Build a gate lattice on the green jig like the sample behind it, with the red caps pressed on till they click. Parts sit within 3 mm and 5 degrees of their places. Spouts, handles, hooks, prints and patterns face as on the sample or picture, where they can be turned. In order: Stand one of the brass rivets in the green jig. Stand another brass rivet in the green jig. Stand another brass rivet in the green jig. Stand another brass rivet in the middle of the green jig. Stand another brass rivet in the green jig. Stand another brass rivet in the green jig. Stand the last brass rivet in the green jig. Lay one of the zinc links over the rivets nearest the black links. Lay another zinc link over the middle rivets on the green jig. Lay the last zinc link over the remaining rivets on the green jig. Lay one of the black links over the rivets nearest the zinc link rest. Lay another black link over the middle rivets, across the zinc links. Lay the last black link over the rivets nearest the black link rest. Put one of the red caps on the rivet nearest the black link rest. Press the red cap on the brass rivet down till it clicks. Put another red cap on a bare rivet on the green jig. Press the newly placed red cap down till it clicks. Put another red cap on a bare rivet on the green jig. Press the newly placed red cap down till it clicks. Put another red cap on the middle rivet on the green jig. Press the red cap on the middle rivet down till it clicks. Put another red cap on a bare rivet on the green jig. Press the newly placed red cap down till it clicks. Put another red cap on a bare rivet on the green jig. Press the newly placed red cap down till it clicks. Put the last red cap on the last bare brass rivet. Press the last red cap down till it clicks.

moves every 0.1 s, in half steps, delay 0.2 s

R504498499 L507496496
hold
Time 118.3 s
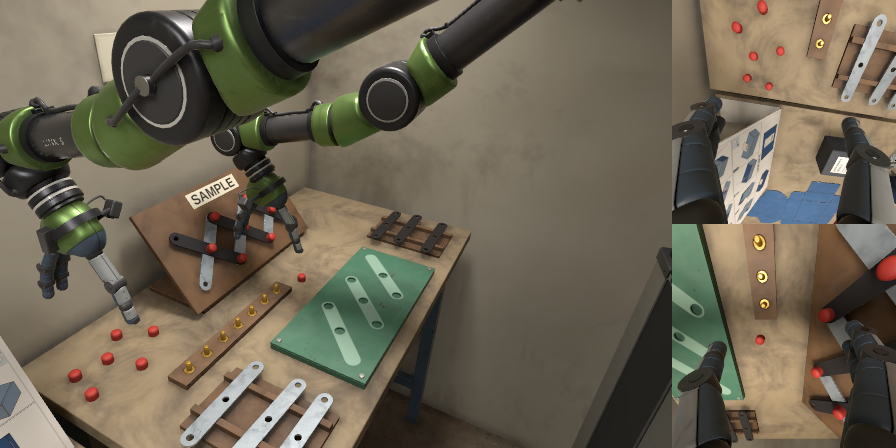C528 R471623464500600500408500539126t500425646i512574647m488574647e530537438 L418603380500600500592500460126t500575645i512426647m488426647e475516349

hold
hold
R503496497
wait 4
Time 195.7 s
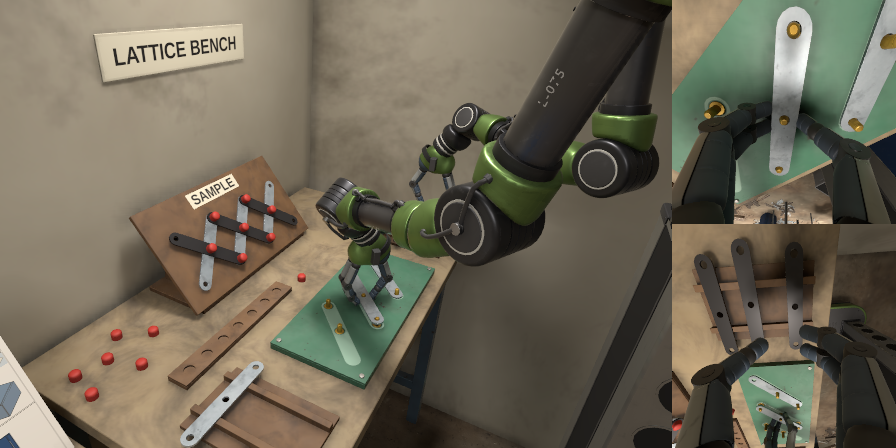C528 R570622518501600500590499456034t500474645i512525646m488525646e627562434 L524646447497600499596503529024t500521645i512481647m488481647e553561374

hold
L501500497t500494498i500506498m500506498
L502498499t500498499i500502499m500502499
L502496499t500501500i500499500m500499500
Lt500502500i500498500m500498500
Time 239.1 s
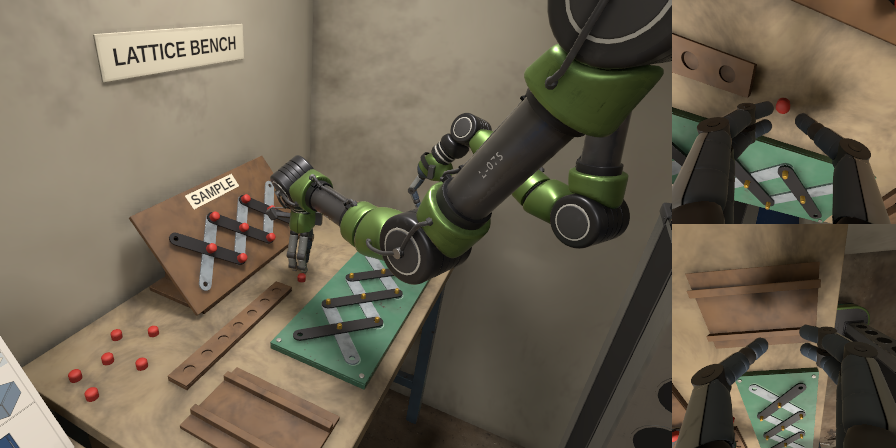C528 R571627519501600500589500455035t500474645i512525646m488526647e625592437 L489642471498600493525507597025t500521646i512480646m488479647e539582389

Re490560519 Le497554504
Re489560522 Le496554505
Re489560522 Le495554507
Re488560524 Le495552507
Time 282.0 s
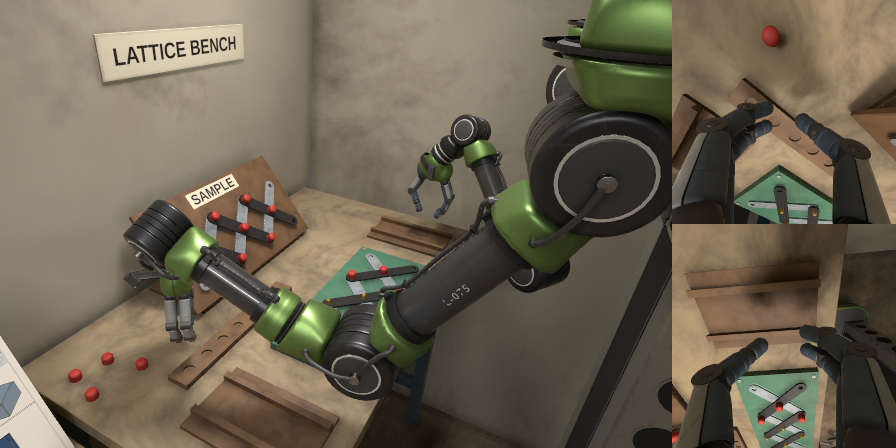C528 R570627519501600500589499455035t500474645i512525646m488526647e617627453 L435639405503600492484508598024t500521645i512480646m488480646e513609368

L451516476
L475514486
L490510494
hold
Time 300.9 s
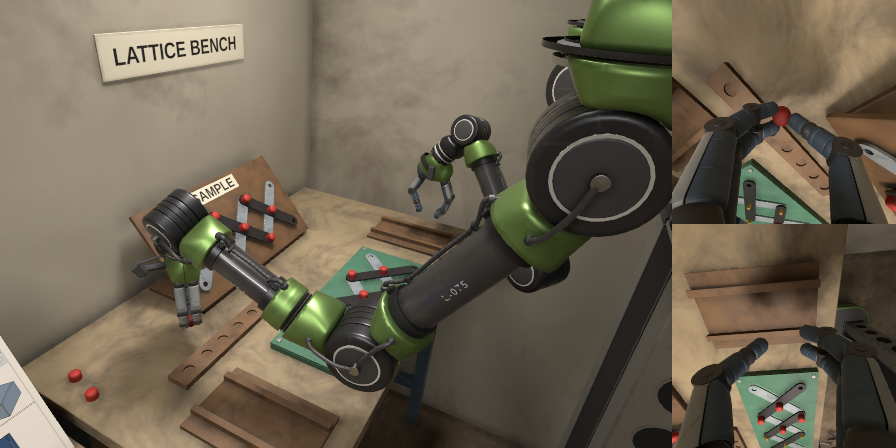C528 R570628519501600500589499455035t500474645i512525646m488526647e617627453 L445638417501600492470508595009t500513645i512485647m488489646e525615373

L640496556499514498500
L640496556499514498500
L640496556500514500500
L640496556502514499500
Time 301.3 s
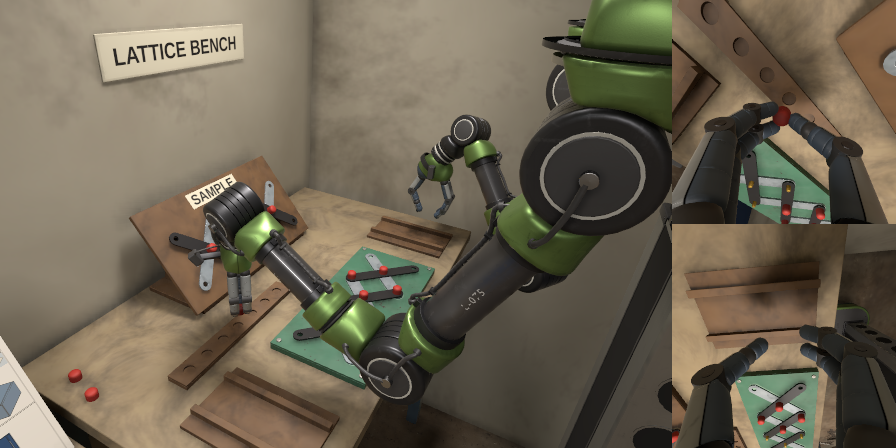C528 R570628519501600500589499455035t500474645i512525646m488526647e617627453 L467638426501600492478508597009t500513645i512485647m488489646e537620373

L639496554502514499500
L635498551501514497500
L621502545499512498500
L601504537499510498500
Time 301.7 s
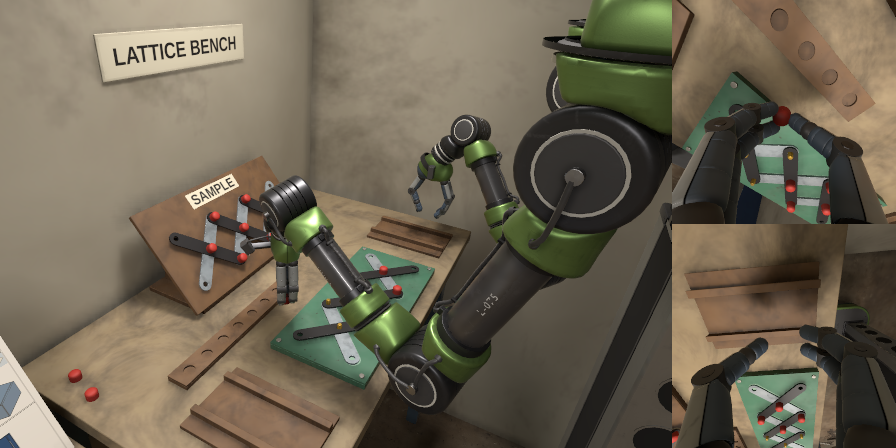C528 R571628519501600500589499455035t500474645i512525646m488526647e617627453 L488637435500600492485508599009t500513645i512485647m488489646e547623371

L570506526
L544506515
L522506507502502499500
hold
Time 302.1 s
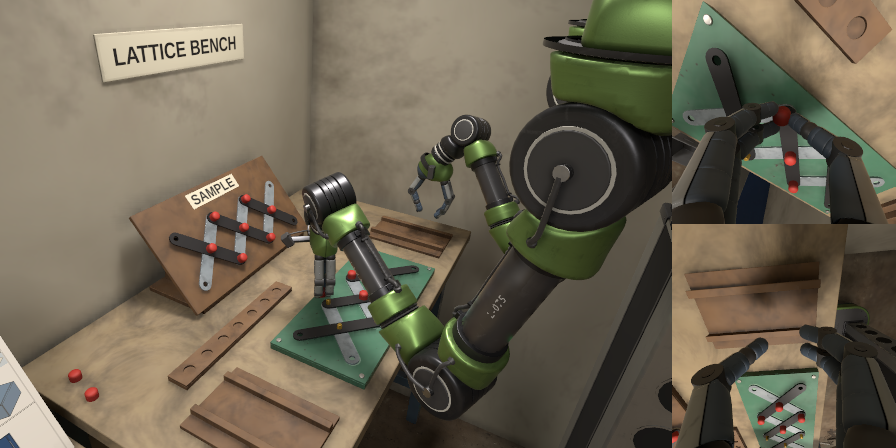C528 R571628519501600500589499455035t500474645i512525646m488526647e617627453 L503638441501600491490509599009t500513645i512485647m488489646e553624371

hold
hold
hold
hold
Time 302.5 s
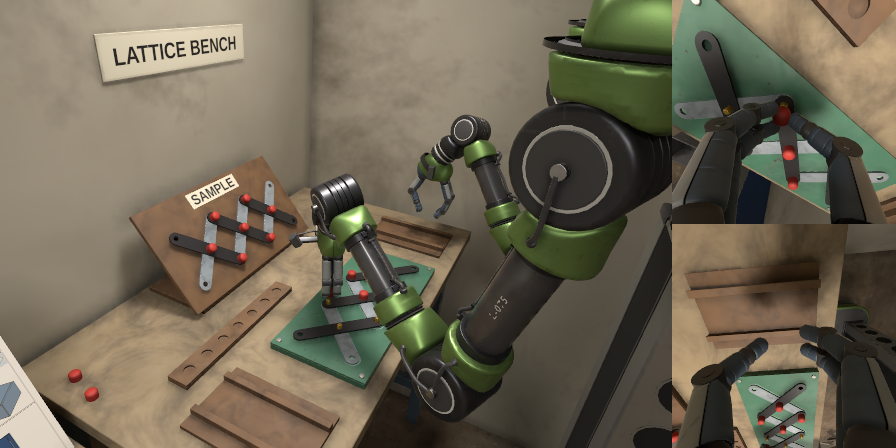C528 R571628519501600500589499455035t500474645i512525646m488526647e617627453 L505639442501600492491508599009t500513645i512485647m488489646e553624370

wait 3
L501502497
L499506498
L501512497
L501518497
L501522497
L501524497
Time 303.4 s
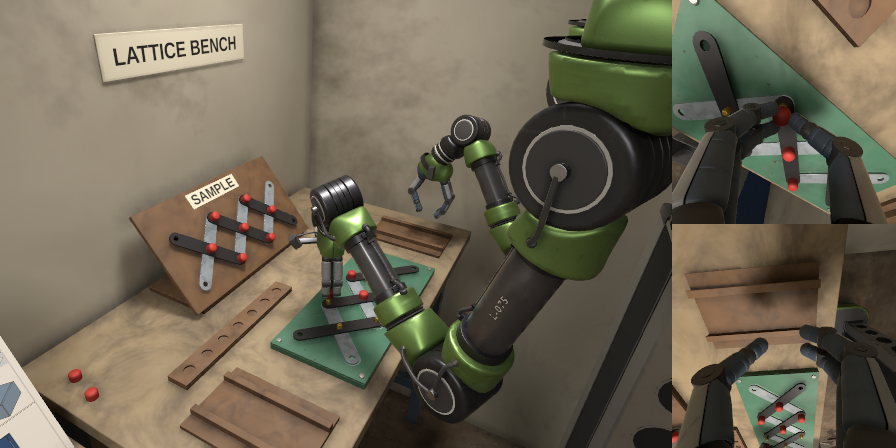C528 R571628519501600500589499455035t500474645i512525646m488526647e617627453 L505640442501600492491508599009t500513645i512485647m488489646e554624369

L500520500t500487495i500515494
L502516499
L502510499
hold
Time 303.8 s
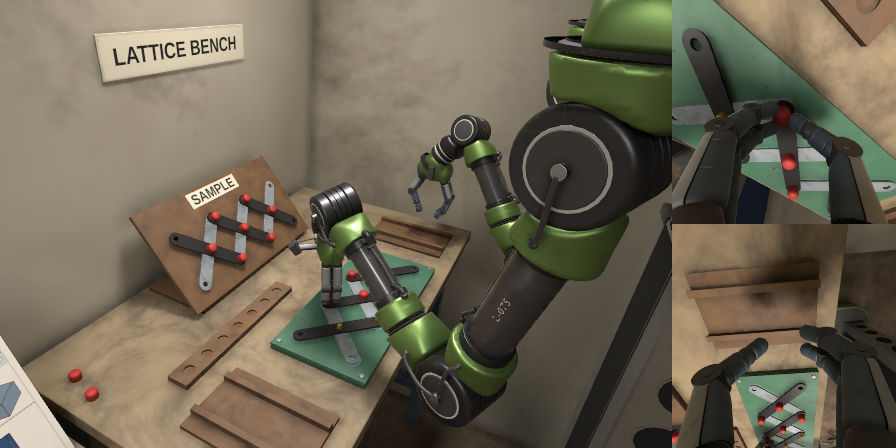C528 R571628519501600500589499455035t500474645i512525646m488526647e617627453 L505643442501600492491508599009t500513645i512486647m488489646e555625368

hold
hold
L501500497
hold
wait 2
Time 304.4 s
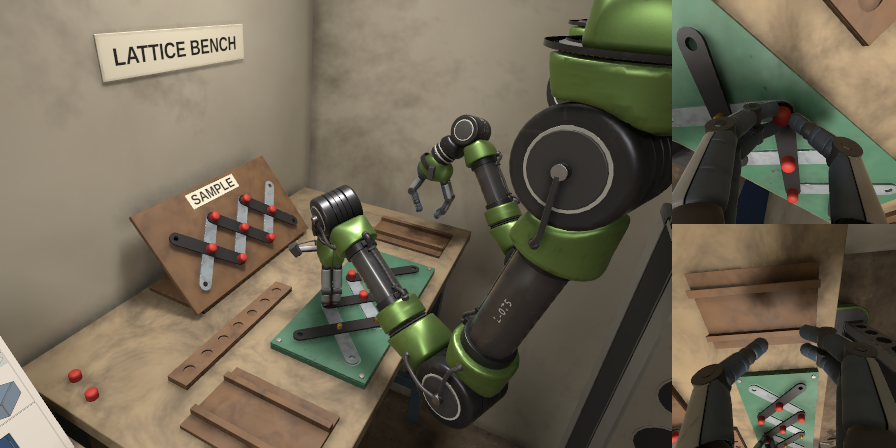C528 R571628519501600500589499455035t500474645i512525646m488526647e617627453 L505644442501600492491508599009t500513645i512486646m488489646e555625368

L501498497
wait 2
L502500499
Lt500490496i500510496m500507497
Lt500497499i500503499m500502499
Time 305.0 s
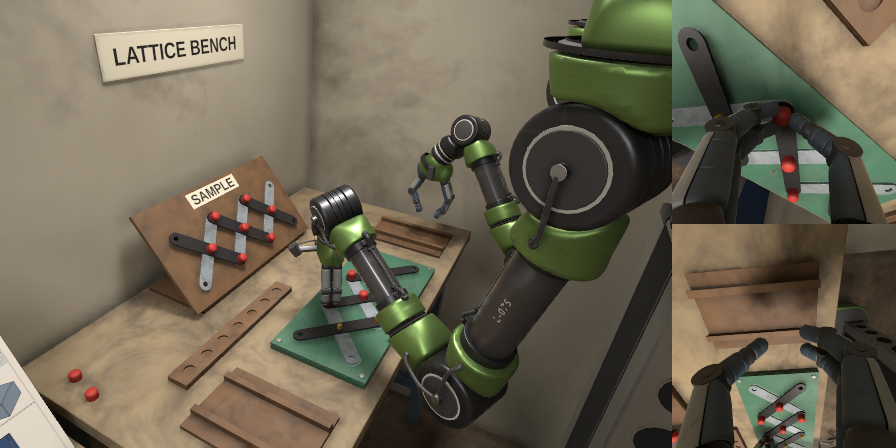C528 R571628519501600500589499455035t500474645i512525646m488526647e617627453 L505644442501600492491508599009t500513645i512486646m488489646e555625368

Lt500501500i500499500m500499500
Lt500502500i500498500m500498500
Lt500503500i500497500m500497500
hold
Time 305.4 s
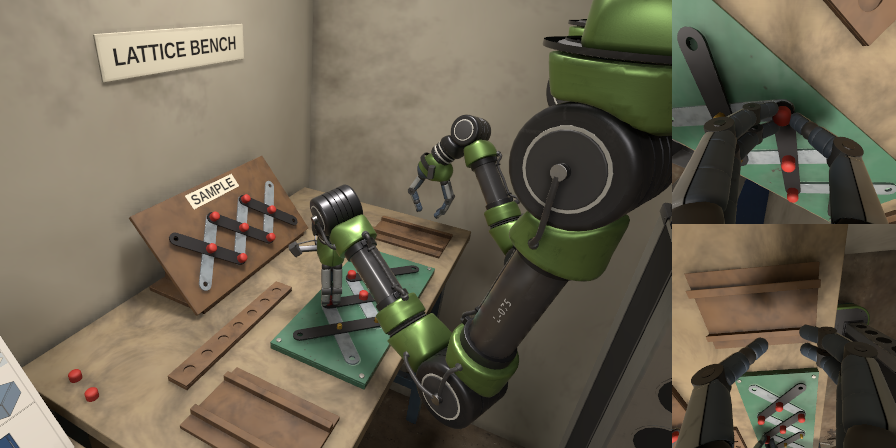C528 R571628519501600500589499455035t500474645i512525646m488526647e617627453 L505644442501600492491508599012t500515645i512484647m488487646e555625368

Lt500502500i500498500m500498500
Lm500498500
L501496497t500501500m500498500
L501490497505500502500t500501500m500498500
L499484498510500502500t500496500i500505500m500504501
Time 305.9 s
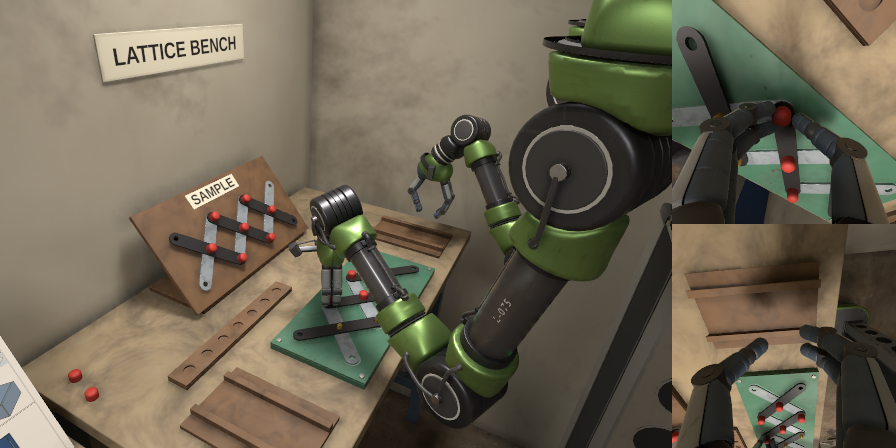C528 R571628519501600500589499455035t500474645i512525646m488526647e617627453 L505644442501600492491508599018t500518645i512482647m488484646e555625368

L499482498m500504501
L501482497t500496500i500505500m500504500
L501486497t500496500i500505500m500505500
L502492499t500497499i500503499m500504499
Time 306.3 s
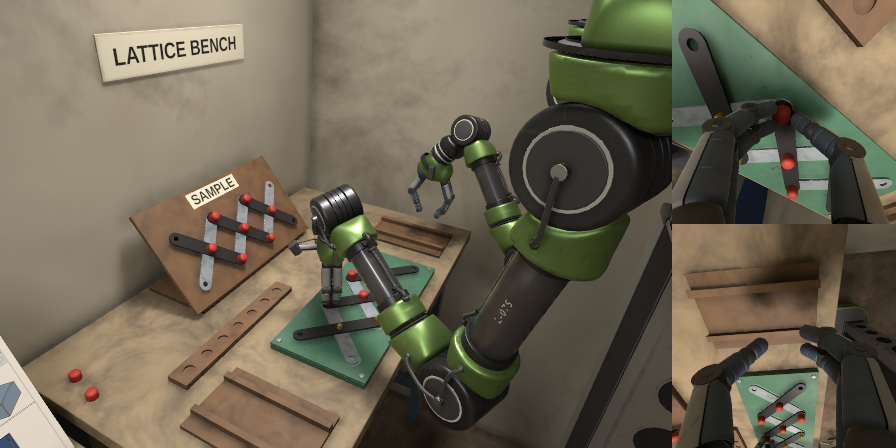C528 R571628519501600500589499455035t500474645i512525646m488526647e617627453 L505642442500600496491504599012t500515645i512485647m488486647e555625367

L502498499t500486494i500511495m500512495
L502502499t500495498i500505498m500505498
L501506497t500490496i500509497m500508497
L501510497t500493497i500506498m500506498
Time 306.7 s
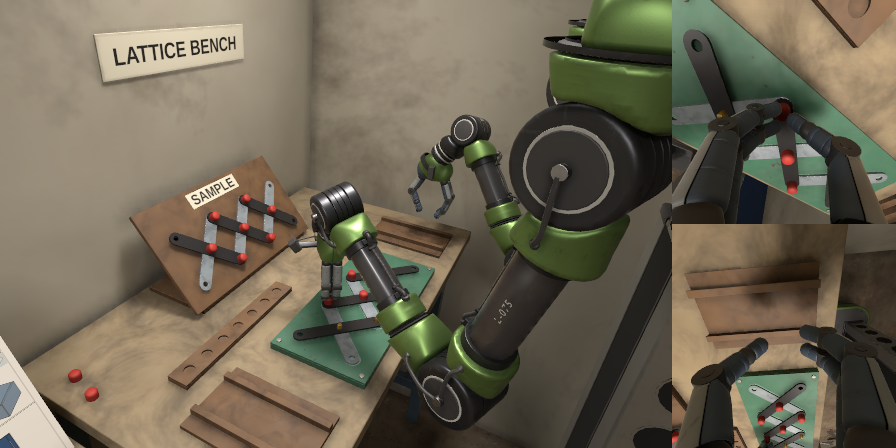C528 R570628519501600500589499455035t500474645i512525646m488526647e617627453 L505641442500600496491504600000t500506642i512493644m488494644e555625368

L501518497t500492496i500507498m500507497
L501524497t500492496i500506498m500507497
L503532496i500506498
L503536496t500494498i500505499m500505498
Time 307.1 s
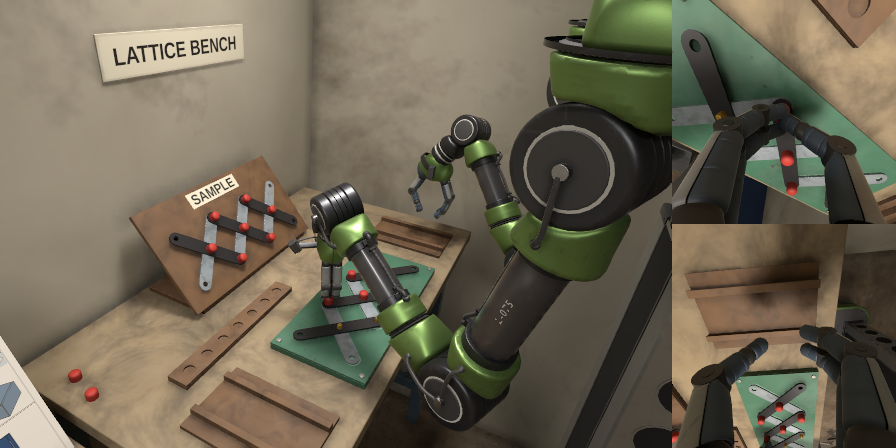C528 R571628519501600500589499455035t500474645i512525646m488526647e617627453 L505641442500600497491503600000t500504641i512497643m488497643e555625367

L502540495t500494498
L502544495t500492497i500506498m500507497
Lt500491496i500507498m500508497
Lt500490496i500508497m500509496
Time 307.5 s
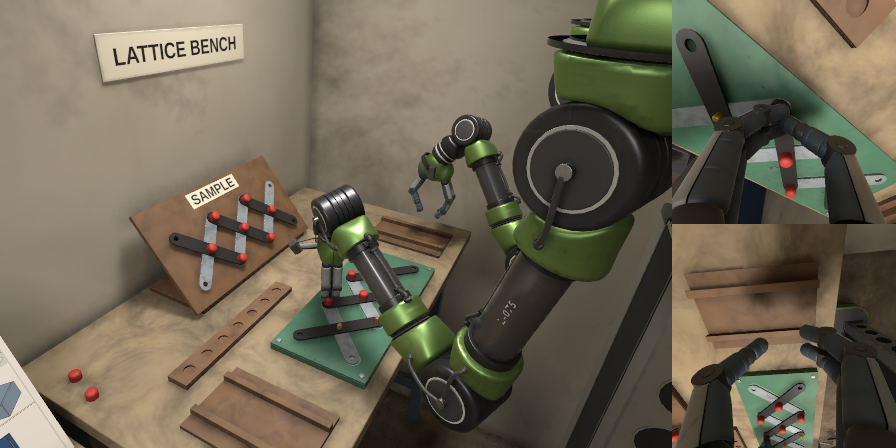C528 R571627519500600500589500455035t500474645i512525646m488526647e617626453 L505642443499600498491502600000t500502640i512497642m488497643e555625367

Lm500510496
Lt500490496i500509497
Lt500489496m500511496
Lt500489495i500510496m500511495
L502538490t500488495
L502532490i500511496m500512495
L501522488t500488494m500512494
L494506485t500487494i500512495m500513494
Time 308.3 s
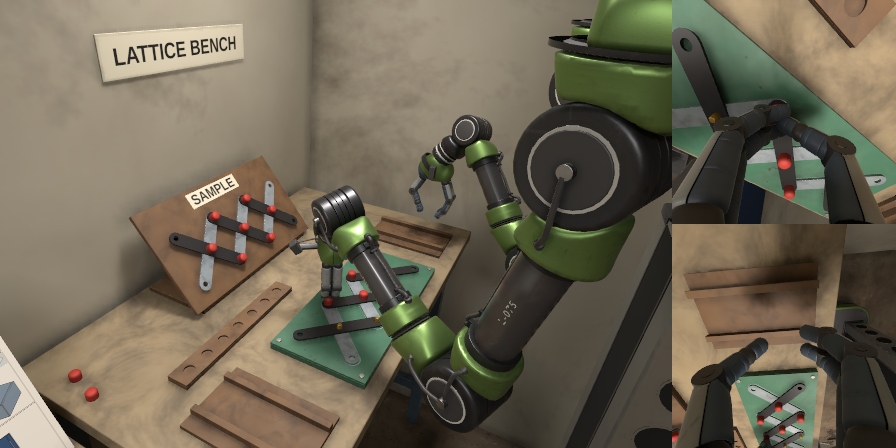C528 R571628519500600500589500455035t500474645i512525646m488526647e617627453 L505642443499600498491502600000t500500638i512498642m488498643e555625367

L483490480496498497500i500511495m500512494
L457480470496494497500t500496499i500503499m500504498
L429474458497492499500t500510504i500490502m500490502
L401478448499488498500t500519506i500483504m500482504
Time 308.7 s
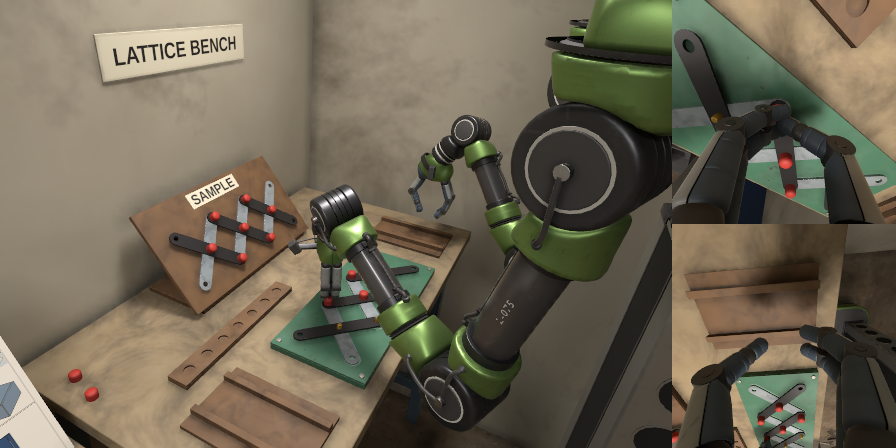C528 R571628520501600500589499455035t500474645i512525646m488526647e617627453 L504642442500600496491504599000t500501639i512498643m488499643e554625368

L384484441500486500500t500519505i500484503m500483503
L375494437497486499500
L369498435498486501500
L366498434497486499500
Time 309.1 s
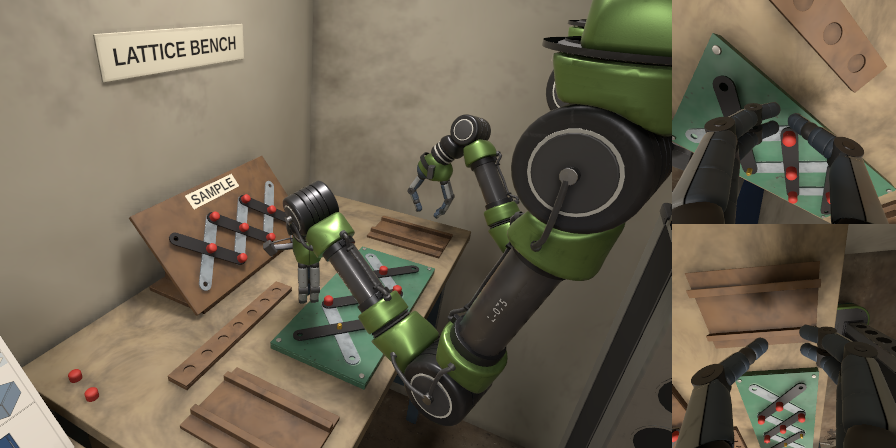C528 R570627519501600500589499455035t500474645i512525646m488526647e617627453 L489639434501600496484504599018t500518645i512483646m488483646e547623370

L366498434498484501500
L364498434498484501500
L365498433498484501500
L365498433498484501500
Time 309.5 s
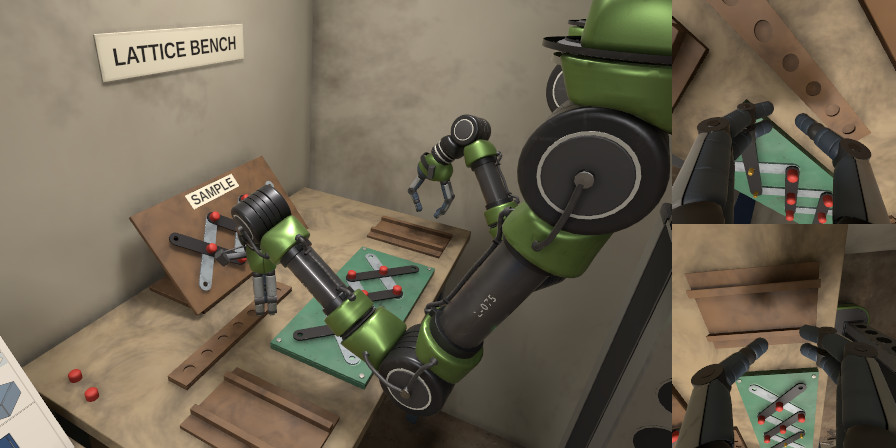C528 R570627519501600500589499455035t500474645i512525646m488526647e617627453 L468639425503600495477506597024t500521645i512480646m488480647e536620371

L366498435497486499500
L366500435497486499500
L366500435498486501500
L366500435498484501500
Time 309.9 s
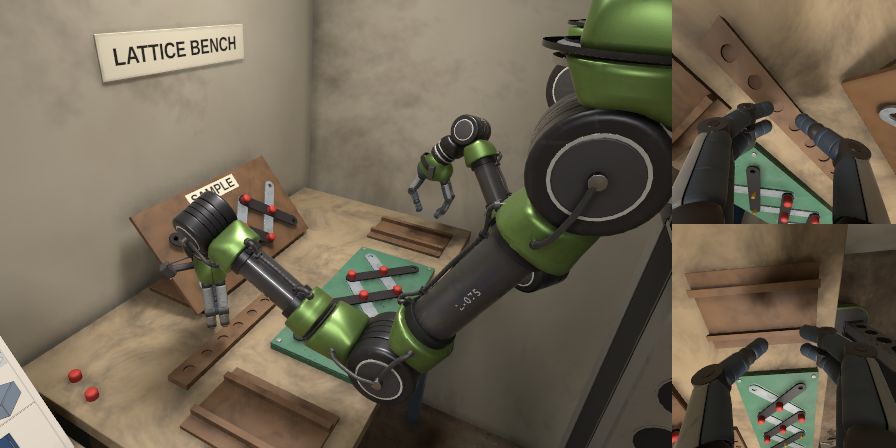C528 R570627519501600500589499455035t500474645i512525646m488526647e617627453 L447639415504600494469507595024t500521645i512480646m488480647e522614371

L366498435498484501500
L366496435498484501500
L366498435498484501500
L369500435498486501500
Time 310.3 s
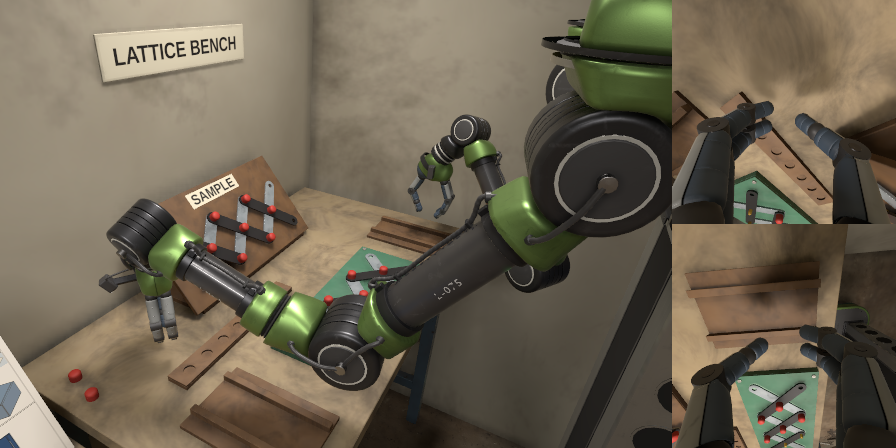C528 R570627519501600500589499455035t500474645i512525646m488526647e617627453 L426639405505600493461508592024t500521645i512480646m488480647e508604369

L378504440498486501500
L396508448498488501500
L418514459498490501500
L448516473
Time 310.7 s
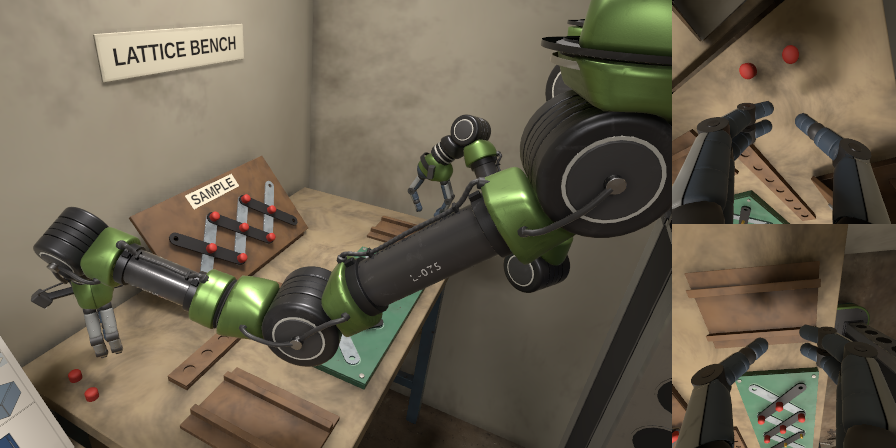C528 R570627519501600500589499455035t500474645i512525646m488526647e617627453 L405639395506600493454509588024t500521645i512480646m488480647e493590367

L472514485
L490510494
hold
L502500499
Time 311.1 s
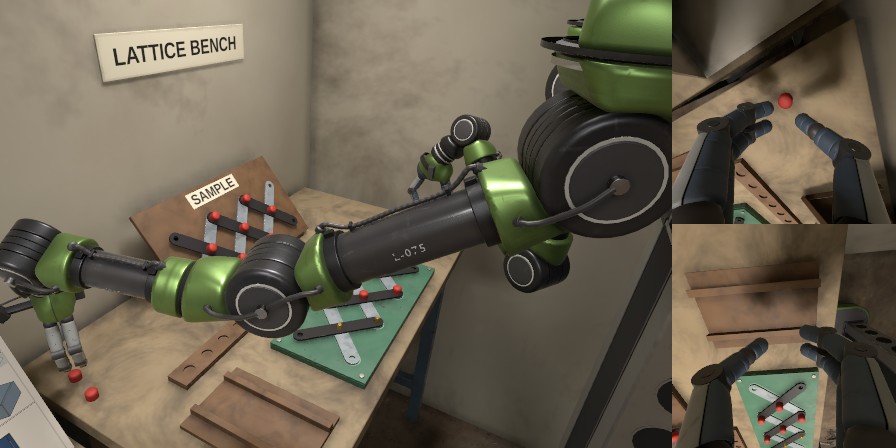C528 R570627519501600500589499455035t500474645i512525646m488526647e617627453 L397642391507599492451510587024t500521645i512480646m488480647e487581366

hold
hold
hold
hold
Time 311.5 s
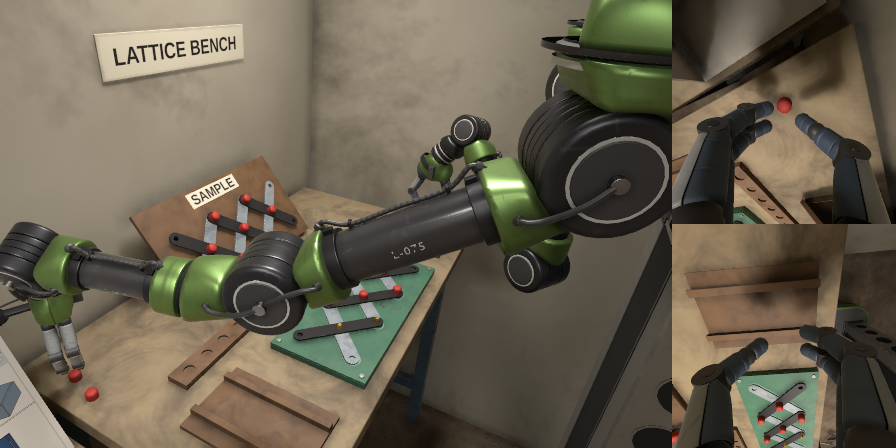C528 R570627519501600500589499455035t500474645i512525646m488526647e617627453 L396642391506600492451510587024t500521645i512480646m488480647e487581366

hold
L504498503
hold
hold
L504496500
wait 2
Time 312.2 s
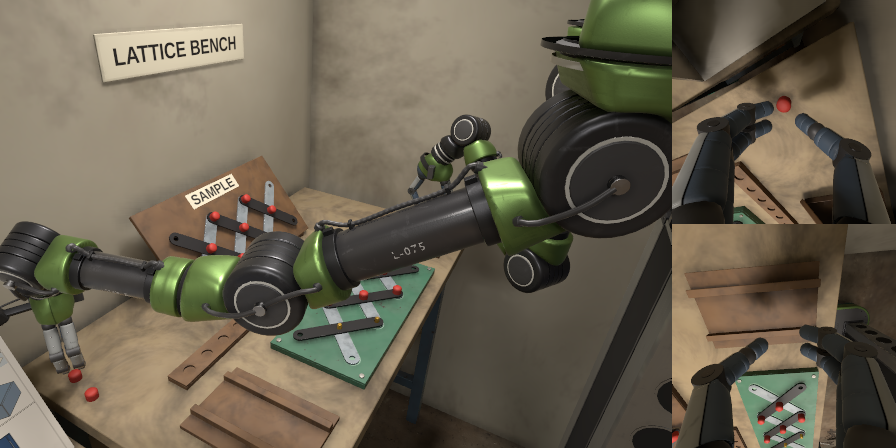C528 R570627519501600500589499455035t500474645i512525646m488526647e617627453 L396642391506600492451510587024t500521645i512480646m488480647e487582366

L502500499
L502508499501500502500
L503516496502500504500
L503530496
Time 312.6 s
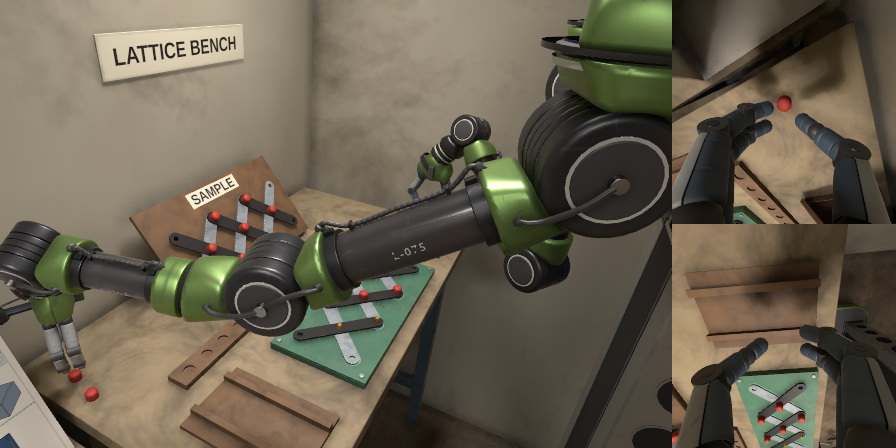C528 R570627519501600500589499455035t500474645i512525646m488526647e617627453 L397642391506600492451510587024t500521645i512480646m488480647e487582366

L504538495502498504500
L503538496
L504530498t500496500i500504500m500504500
L502518499m500505500
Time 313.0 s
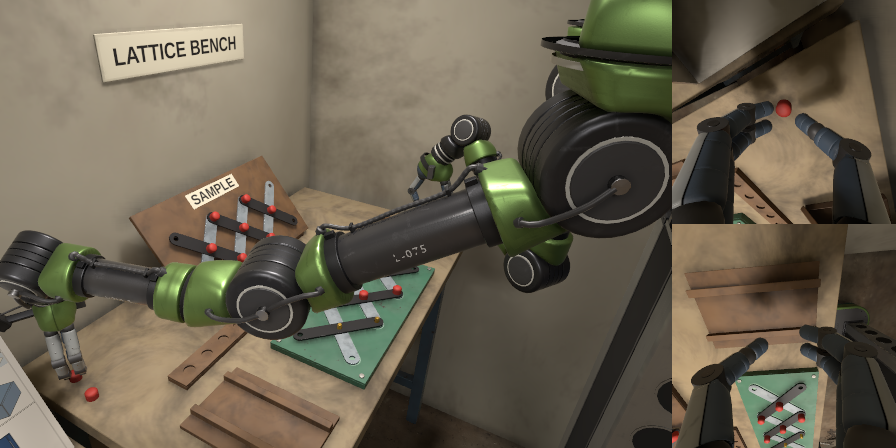C528 R570627519501600500589499455035t500474645i512525646m488526647e617627453 L396647390505600493451508587024t500521645i512480646m488480647e488583365

Lt500496500i500504500m500505500
Lt500496500i500505500m500505500
L504504498t500496500m500505500
Lt500498500i500502500m500505500
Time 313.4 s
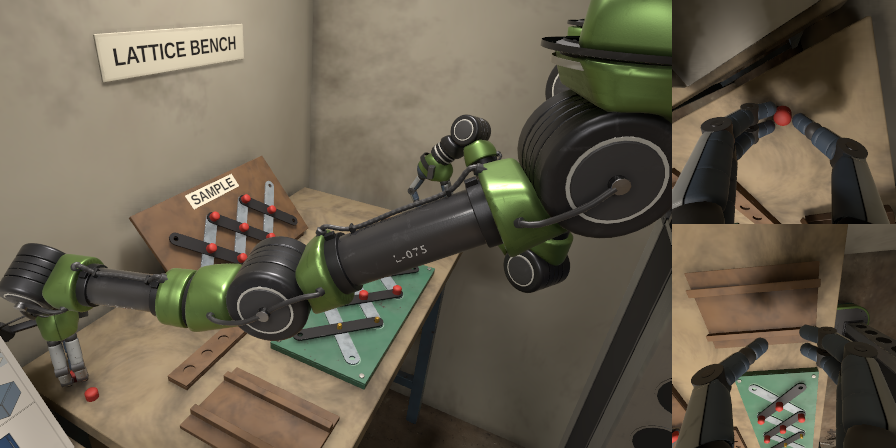C528 R570627519501600500589499455035t500474645i512525646m488526647e617627453 L396650390504600493450508587016t500517645i512484646m488484647e488583365

L504502498t500501500i500499500m500505500
L504496498t500498499i500503499m500502499
L505486497t500491497i500508497m500505497
L506466499t500485494i500512496m500509496
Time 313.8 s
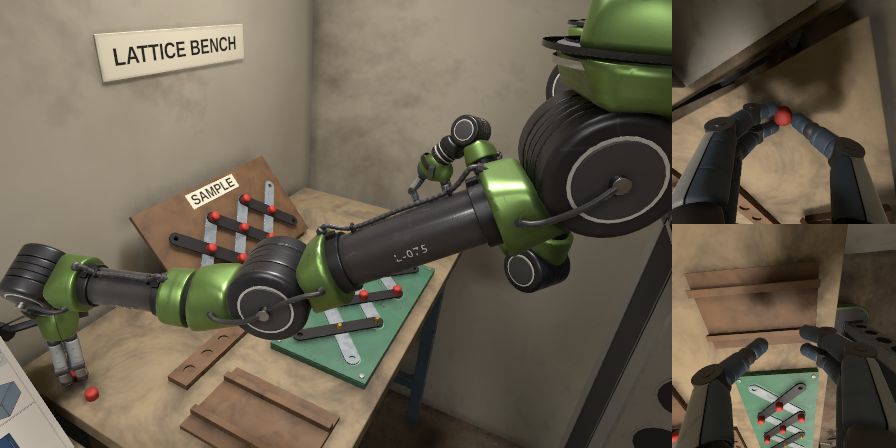C528 R571628519501600500589499455035t500474645i512525646m488526647e617627453 L396650391504600494450507587013t500517645i512485647m488489647e488583365

L513448502498502501500t500489496i500509497m500507497
L531440508498504501500
L558444515500506500500i500510496
L586458523500508500500
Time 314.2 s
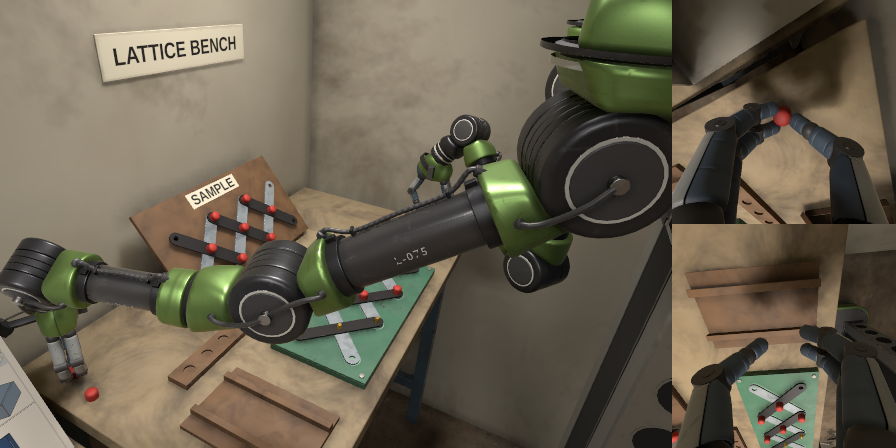C528 R570627519501600500589499455035t500474645i512525646m488526647e617627453 L397645390504600493451508587010t500514645i512486647m488489646e490586365

L612472529500510500500t500489496i500511496m500508497
L629486534500512500500t500488495i500512495m500509496
L639492538499514498500t500486494i500513495m500510496
L643496540499514498500
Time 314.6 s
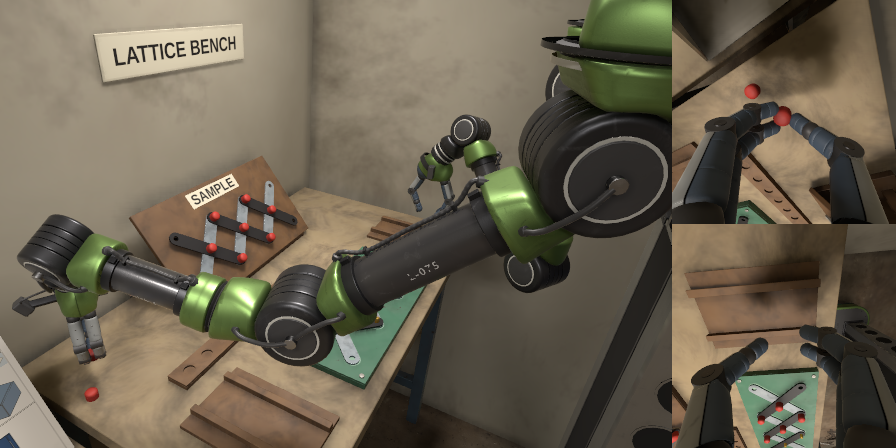C528 R570627519501600500589499455035t500474645i512525646m488526647e617627453 L410639394503600493454507589010t500514645i512486646m488489646e502600366

L645496539499514498500
L645498539501514497500
L645498539501514497500
L645498539501516497500
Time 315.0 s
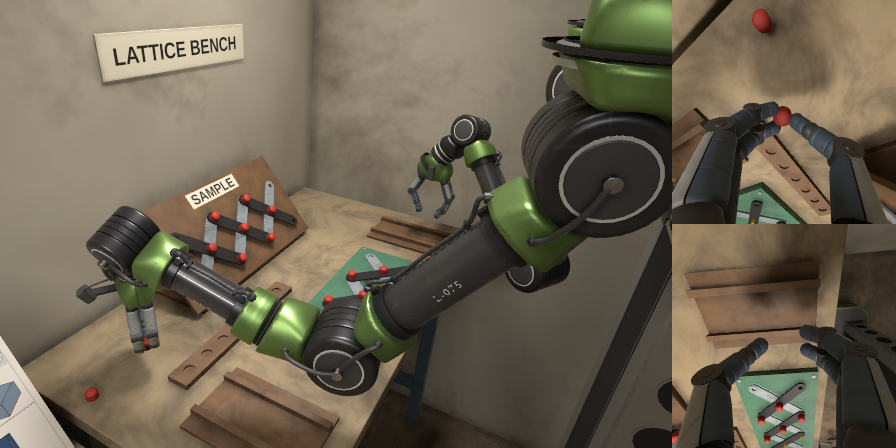C528 R570627519501600500589499455035t500474645i512525646m488526647e617627453 L431638400502600492461508592009t500514644i512486646m488490646e518612367

L646496541499516498500
L645496539500516500500
L645496539500514500500
L643498540502514499500
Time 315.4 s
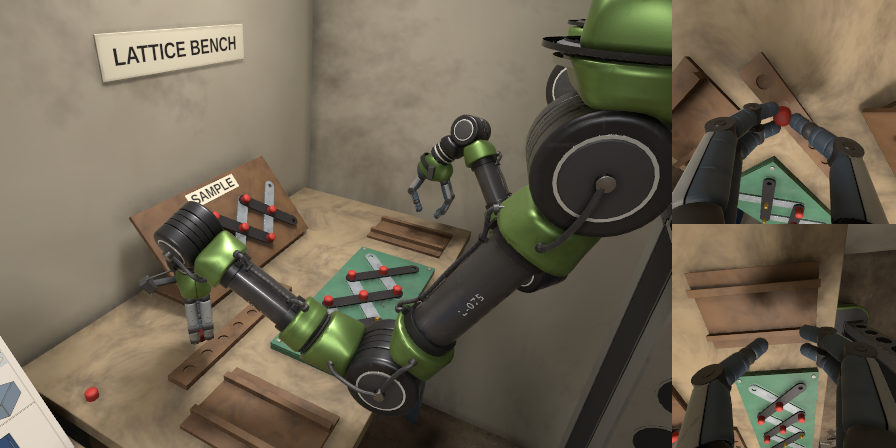C528 R570628519501600500589499455035t500474645i512525646m488526647e617627453 L453638407502600492469508595009t500514644i512486646m488490646e533619367

L642498539501514497500
L642498539501514497500
L642496538499514498500
L642496539499514498500
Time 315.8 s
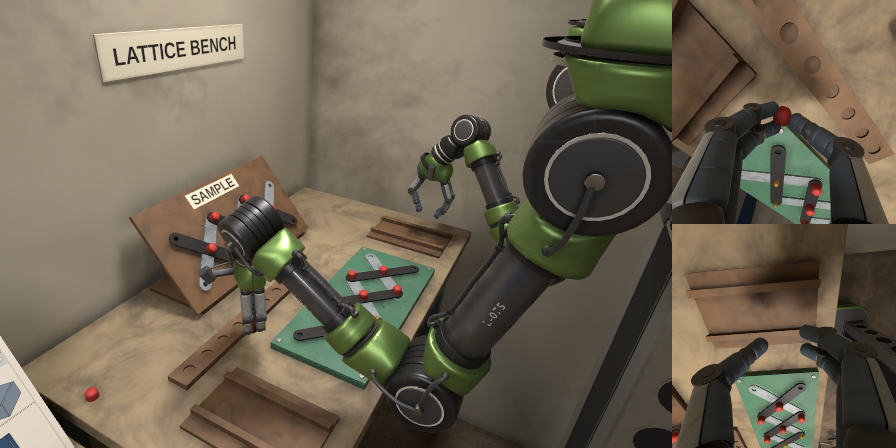C528 R571628519501600500589499455035t500474645i512525646m488526647e617627453 L475638413501600492476508597009t500514644i512486646m488490646e547624364

L642496538499514498500
L642498539501514497500
L642498538502514499500
L641498537502514499500
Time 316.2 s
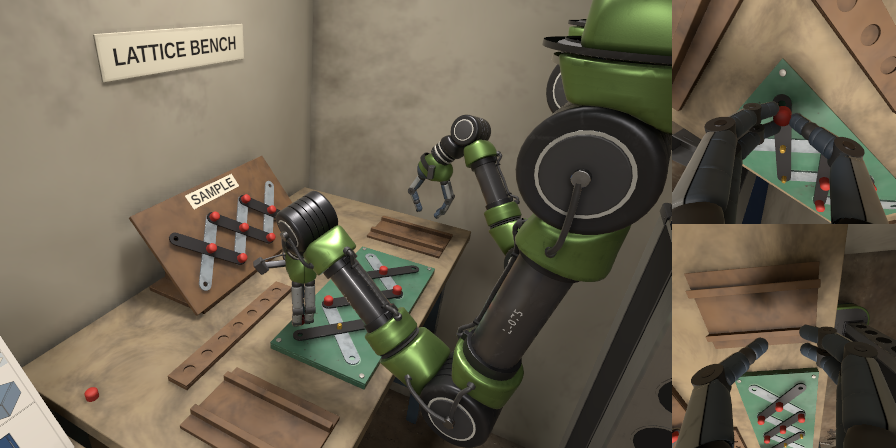C528 R571628519501600500589499455035t500474645i512525646m488526647e617627453 L497637420501600492483508598009t500514644i512486646m488490646e558626360

L638498536502514499500
L622502531499512498500
L602504526499510498500
L570506517i500514494
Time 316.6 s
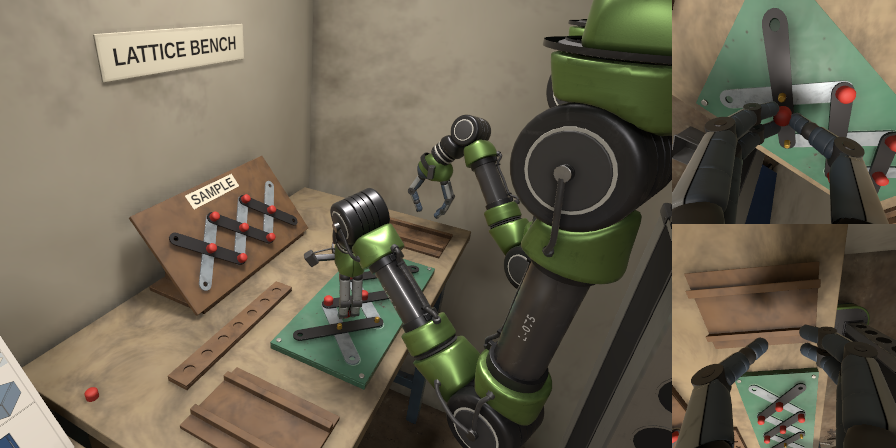C528 R571628519501600500589499455035t500474645i512525646m488526647e617627453 L519637426500600492491508599009t500514644i512486646m488490646e566627354

L544508511502504499500
L522506504
hold
hold
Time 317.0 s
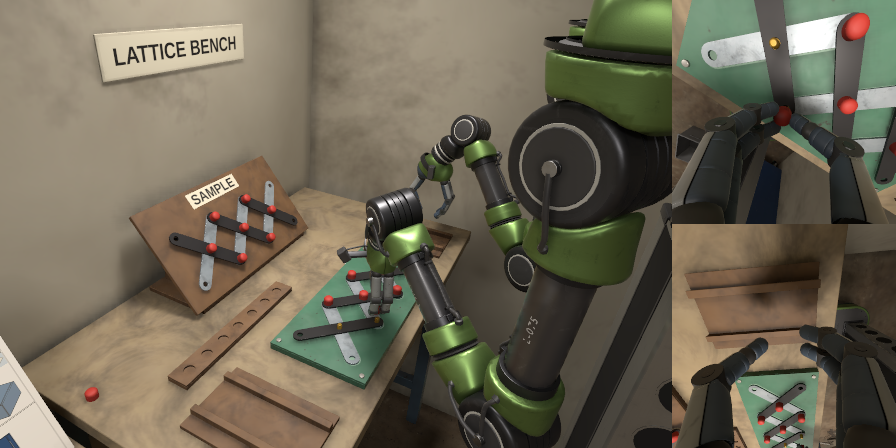C528 R570628519501600500589499455035t500474645i512525646m488526647e617627453 L530638429500600492495508600009t500514644i512486646m488490646e567627352

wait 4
L501500497
L498500496
hold
hold
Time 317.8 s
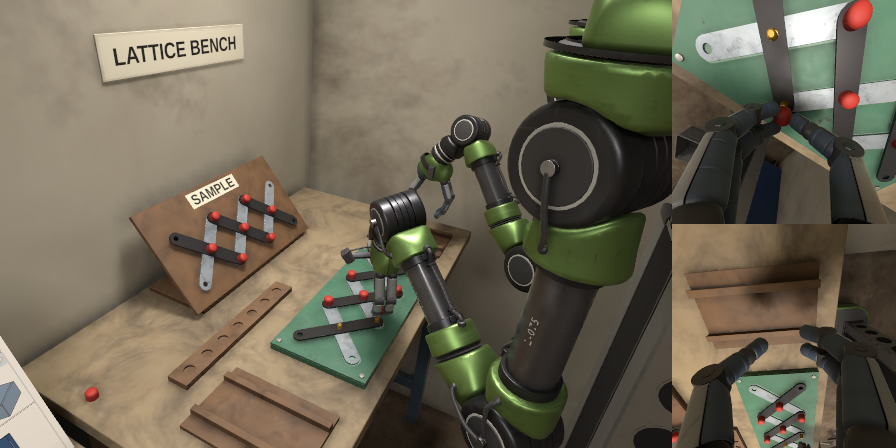C528 R571628519501600500589499455035t500474645i512525646m488526647e617627453 L531639429500600492495508600009t500514644i512486646m488490646e568627351

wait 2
L502502499
L502506499
L504512498
L504518498
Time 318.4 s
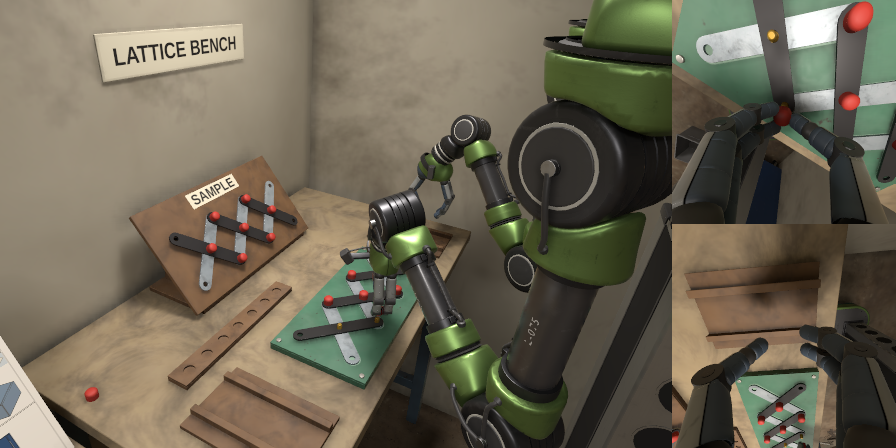C528 R571628519501600500589499455035t500474645i512525646m488526647e617627453 L530639429500600492495508600009t500514644i512486646m488490646e568627351

L504522498
L502524499
L499522498
L501516497
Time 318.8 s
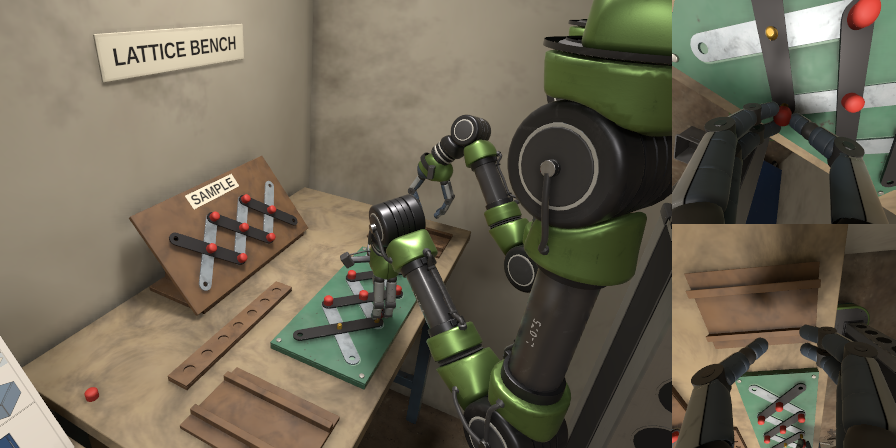C528 R571628519501600500589499455035t500474645i512525646m488526647e617627453 L531642429500600492495508600009t500514644i512486646m488490646e569627350

L501510497
hold
hold
hold
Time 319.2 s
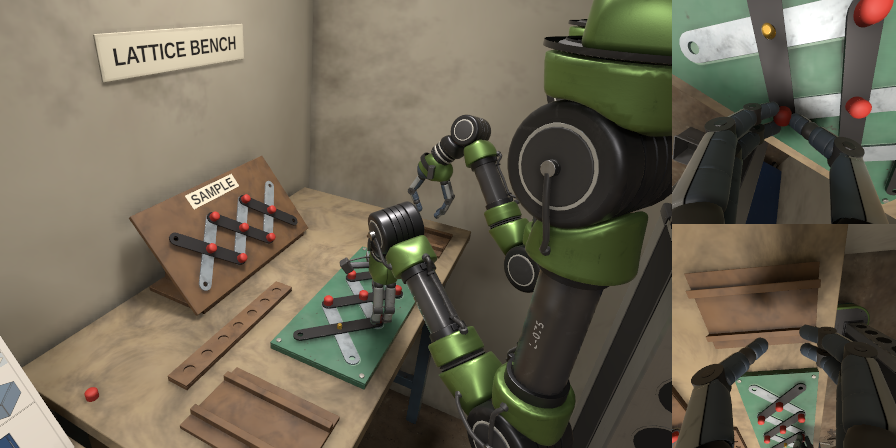C528 R571628519501600500589499455035t500474645i512525646m488526647e617627453 L530644429500600492495508600009t500514644i512486646m488490646e569626349

Lt500493498i500507498m500505499
Lt500501500i500501500m500501500
Lt500502500i500499500m500499500
Lt500502500i500497500m500497500
Lt500502500i500497500m500497500
L502502499m500497500
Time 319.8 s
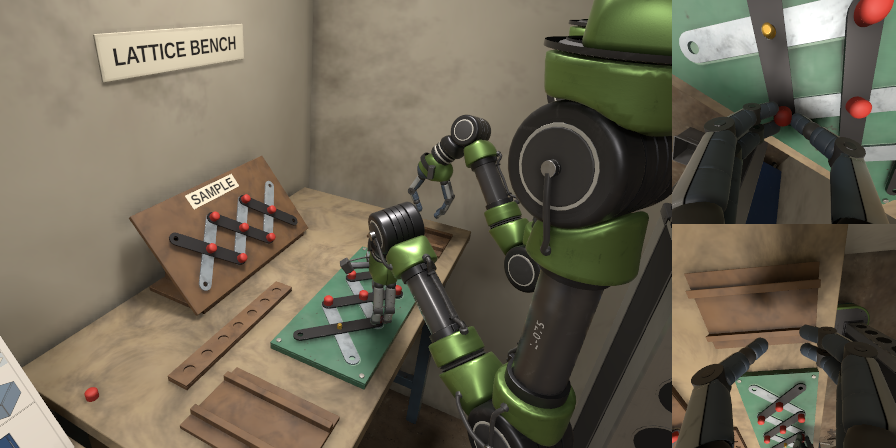C528 R571628519501600500589499455035t500474645i512525646m488526647e617627453 L530644429500600492495508600013t500516645i512485646m488489646e569627348

hold
Lt500501500i500499500m500496500
L502494499502500499500t500501500m500496500
L500484500506500499500t500502500i500499500
L500478500509500500500t500497501i500505500m500504501
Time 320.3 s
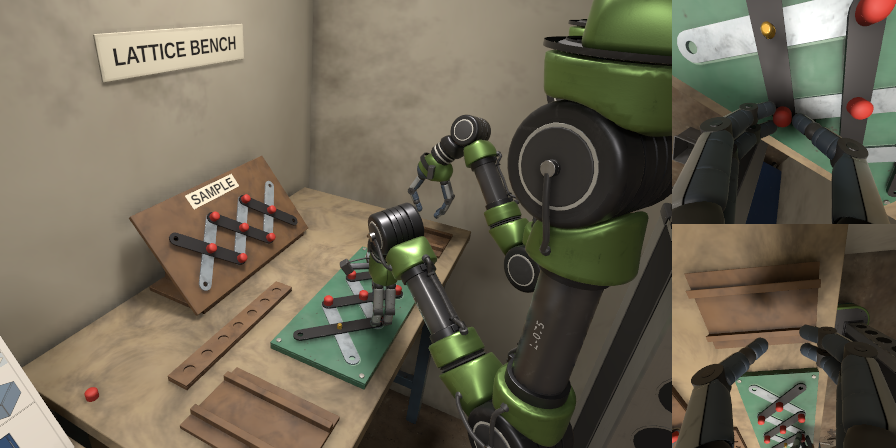C528 R570628519501600500589499455035t500474645i512525646m488526647e617627453 L530644429500600492495508600018t500518645i512482647m488484646e569626348

L499476498i500505500m500504501
L501480497t500496500i500505500m500505500
Lt500495500i500505500m500505500
L502496499t500496499i500502499m500503499
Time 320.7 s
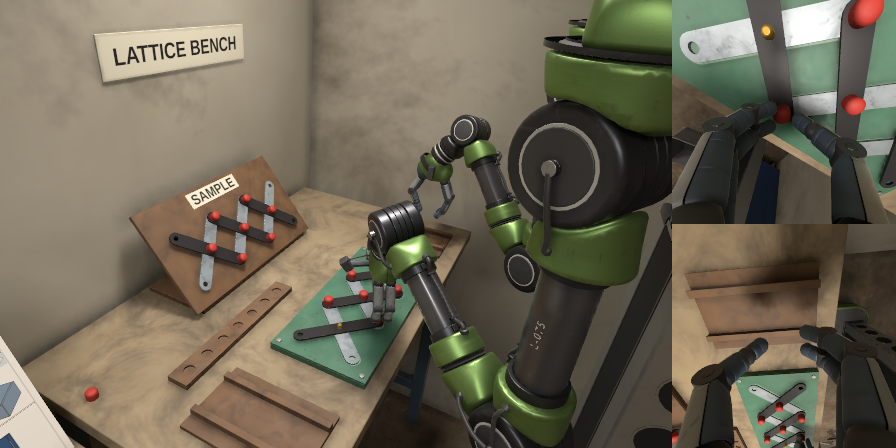C528 R570628519501600500589499455035t500474645i512525646m488526647e617627453 L530642429500600496495504600014t500516646i512486647m488486647e569626348

Lt500487494i500510496m500511496
L502504499t500497499i500503499m500503499
L502508499t500491496i500508497m500508497
L502514499t500499500i500503499m500501499
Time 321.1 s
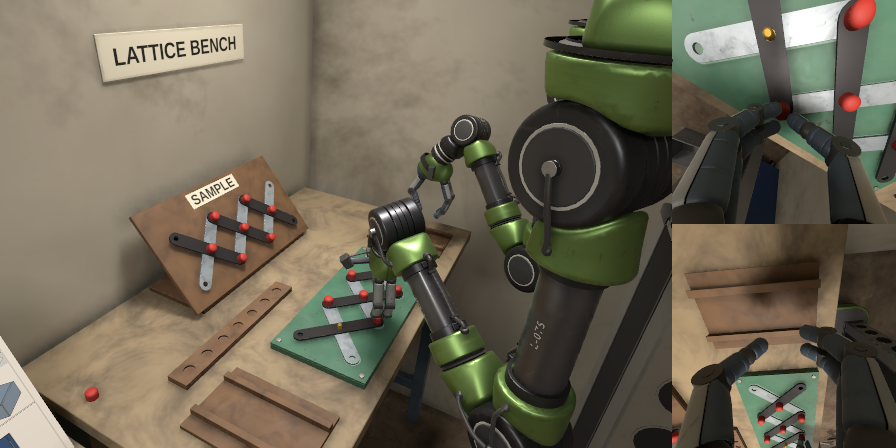C528 R570628519501600500589499455035t500474645i512525646m488526647e617627453 L530641429500600496495504600000t500507643i512491645m488493645e569626349

L502522499t500501501i500501500m500499500
L502528499t500501501i500502500m500499501
L502536499i500503500m500500501
L502540499t500500501i500504500m500501500
